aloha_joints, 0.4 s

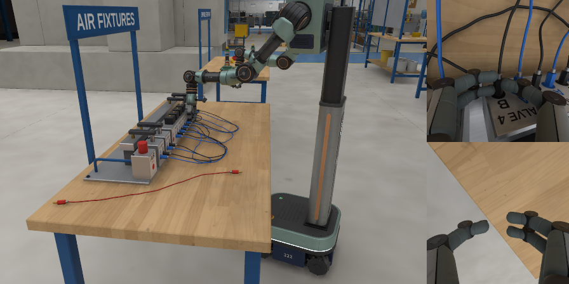R joints 26 16 73 28 -99 -82, 553 -305 92, 4 24 -97, 18 95 24, 23, tips 0 -21 129, 12 20 130, -12 20 131. L joints 33 0 53 -16 -93 -73, 555 306 34, -11 28 -95, -28 91 30, 5, tips 0 12 129, 12 -8 130, -12 -11 130. Torso joints 821. Base. Camera -307 1774 584, 41 -83 -37, -90 -44 -1
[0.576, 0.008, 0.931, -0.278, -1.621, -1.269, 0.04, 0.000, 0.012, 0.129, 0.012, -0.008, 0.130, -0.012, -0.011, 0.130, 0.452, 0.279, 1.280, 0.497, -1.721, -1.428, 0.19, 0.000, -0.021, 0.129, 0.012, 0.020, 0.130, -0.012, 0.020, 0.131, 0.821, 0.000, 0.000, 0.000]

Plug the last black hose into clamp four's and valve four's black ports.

[0.666, 0.020, 0.792, -0.271, -1.554, -1.259, 0.00, 0.000, -0.011, 0.109, 0.012, 0.011, 0.116, -0.012, 0.010, 0.116, 0.468, 0.270, 1.252, 0.484, -1.715, -1.434, 0.18, 0.000, -0.021, 0.129, 0.012, 0.019, 0.130, -0.012, 0.020, 0.131, 0.821, 0.000, 0.000, 0.000]
